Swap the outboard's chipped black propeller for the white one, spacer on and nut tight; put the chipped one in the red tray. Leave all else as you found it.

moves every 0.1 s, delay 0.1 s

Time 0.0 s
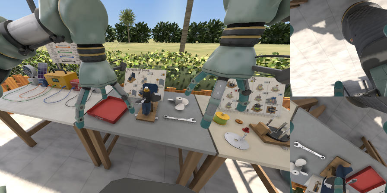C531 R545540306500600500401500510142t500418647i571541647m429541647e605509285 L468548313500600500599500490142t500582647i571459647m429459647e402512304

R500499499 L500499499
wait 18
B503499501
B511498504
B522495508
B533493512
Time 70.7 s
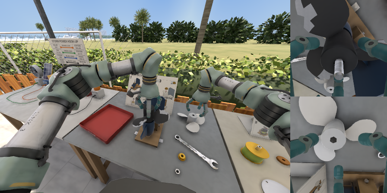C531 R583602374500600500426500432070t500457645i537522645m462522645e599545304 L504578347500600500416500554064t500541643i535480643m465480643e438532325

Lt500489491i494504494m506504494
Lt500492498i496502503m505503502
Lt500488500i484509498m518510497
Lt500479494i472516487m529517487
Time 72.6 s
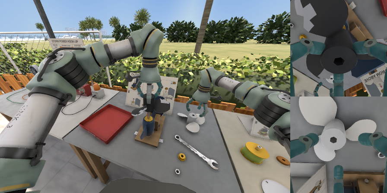C531 R583602374500600500426500432070t500457645i537522645m462522645e599546304 L504558347500600500416500554047t500532639i527485638m472484638e441519320

L498473498
hold
hold
hold
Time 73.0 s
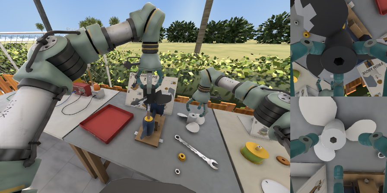C531 R583602374500600500426500432070t500457645i537522645m462522645e599546304 L504548347500600500416500554047t500532639i527485638m472484638e444511316

L499497499
hold
L493494501
L483491505
L468489511
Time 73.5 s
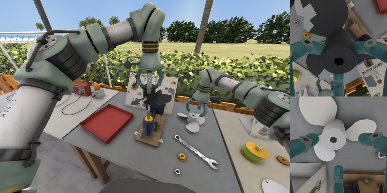C531 R583602374500600500426500432070t500457645i537522645m462522645e599546304 L503548347500600500416500554047t500532639i527485638m472484638e444511316

L453491517
L441495522
L435499524
L434502525
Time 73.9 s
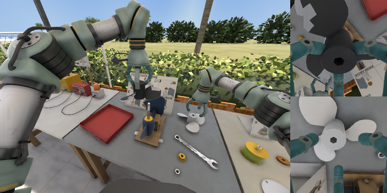C531 R583602374500600500426500432070t500457645i537522645m462522645e599546304 L489545353500600500416500554047t500532639i527485638m472484638e435510314

L435506524
L438513524
L440521522t500478489i469514480
L447533520
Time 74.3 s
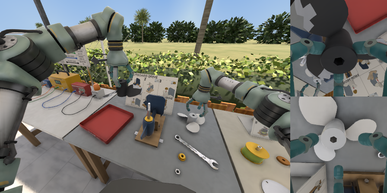C531 R583602374500600500426500432070t500457645i537522645m462522645e599546304 L467548363500600500416500554047t500532639i527485638m472484638e421511313

L455544516
L464554513e473541508
L469558511
L471560510
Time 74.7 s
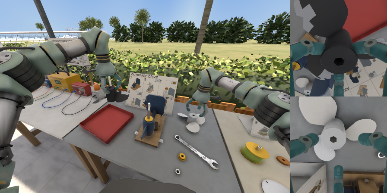C531 R583602374500600500426500432070t500457645i537522645m462522645e599546304 L450563370500600500416500554047t500532639i526484638m471484638e410522313

L471560510
L472559510
L471559510t500478490m532516481
L475558508
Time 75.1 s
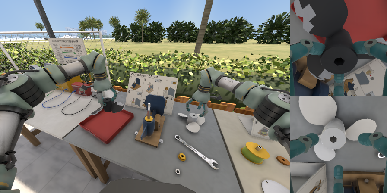C531 R583602374500600500426500432070t500457645i537522645m462522645e600546304 L440586374500600500416500554047t500532639i526484638m471484638e402536315

L481555506
L490547503
L496537500
L500527498
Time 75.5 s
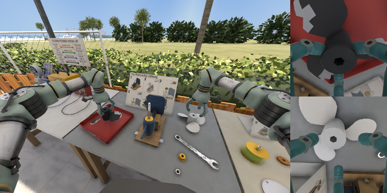C531 R583602374500600500426500432070t500457645i537522645m462522645e600546304 L432607377500600500416500554047t500531640i526484638m471484638e398549315

L501520498
L501514498t500488494i483509492m518509492
Lt500500499i499500500m501500500
Lt500501501i501500502m499500502
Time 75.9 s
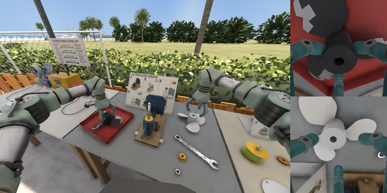C531 R583602374500600500426500432070t500457645i537522645m462522645e600546304 L432616377500600500416500554047t500532640i526484638m471484638e397554315

Lt500503504i501499504m498499504
Lt500503505i502499506m498499506
Lt500508507i505497507m496498507
L500499499t500507503i507496505m495497504
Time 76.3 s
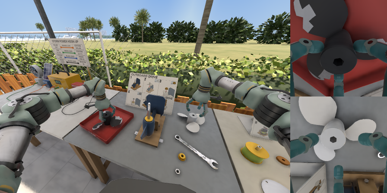C531 R583602374500600500426500432070t500457645i537522645m462522645e599546305 L432616377500600500416500554054t500535643i529482642m468482643e397555315

Li505498501m497498501
Lt500503499i503499499m498499499
Lm499499499
Lt500501499i502499499
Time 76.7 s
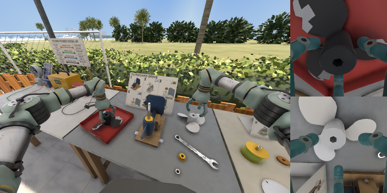C531 R583602374500600500426500432070t500457645i537522645m462522645e599546304 L432617377500600500416500554067t500542646i535479646m464479646e397555315

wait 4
L501498498
hold
L501498499
L501498499
hold
hold
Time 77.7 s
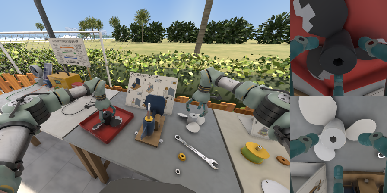C531 R583602374500600500426500432070t500457645i537522645m462522645e599546304 L432616377500600500416500554069t500543645i537478645m463479646e397555315

R500505500500511500500 L500484499
R500512502500523500500 L500469497t500496496i496502495m503502495
R500519504500535500500 L501453489t500492492i489506488m510506487
R501521505500540500500 L503447478t500489488i490506488
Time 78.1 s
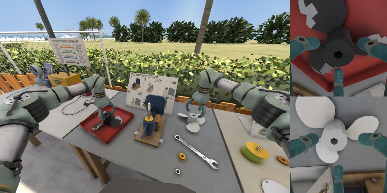C531 R583604374500600500416500446070t500457645i537522645m462522645e599547305 L432610377500600500416500554064t500540643i535480643m466480643e397552315

R501524504500538500500 L504444466t500490492i499501498m502501498
R500524502500532500500 L504445458t500494498i495503499m505503500
R500524501501520500500 L504447453t500505504i499501498m501501498
R500522500501510500500t500504496i496498495m504498495 L504448452t500504500m502501496
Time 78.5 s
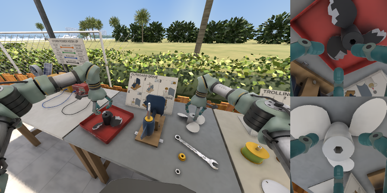C531 R583613376500600499401500487070t500457645i537522645m462521645e597553307 L433591366500600501416499554045t500529635i527484636m473485636e392542310

R500514499t500509492i489494487m511494487 L505448452t500500496i500500498
Rt500512488i490494488 L505448453t500496496i496502497m505503497
R500500498t500511491i494496494m506496494 L505450455t500490496i486508493m514508493
Rt500509498i494496501m507496501 L505453457t500499500i498501499m503501499
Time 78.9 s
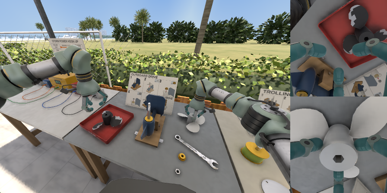C531 R583618377500600500400500492052t500466636i530517635m470517635e597557307 L435573349500600501416499554041t500531633i524486632m476486632e385532302

Rt500514499i481489496m519489496 L504460463t500492496i493504497m507504497
Rt500523492i470482485m531482485 L503467470t500503501i508496504m492496504
Rt500524490i469482482m531482482 L502480482
Rm531483481 Li507496503m493496503
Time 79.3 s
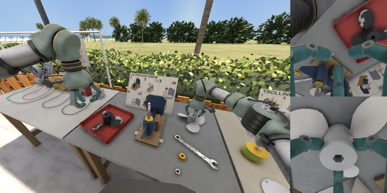C531 R583618377500600500400500492049t500467639i528516637m471516638e597557307 L436560337500600501416499554032t500526632i520489630m480489631e383525296

Rt500524488 L501497498
L501499499
hold
hold
hold
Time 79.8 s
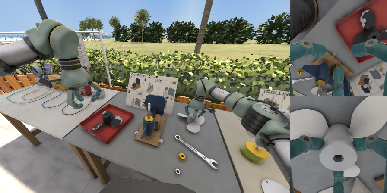C531 R583618377500600500400500492049t500467639i528516637m472516638e597557307 L436559336500600500416500554042t500530633i525486632m475486633e383523295

R500494499
R500488499
R500479499
R500471498
R500467497
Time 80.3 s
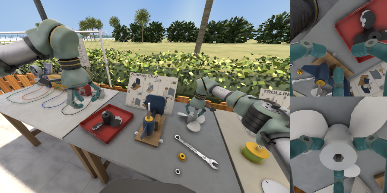C531 R583614377500600500400500491049t500467639i528516638m472516638e597555307 L436559336500600500416500554042t500530633i525486632m475486633e383523295

R500469497
R499478498
hold
Ri469485481
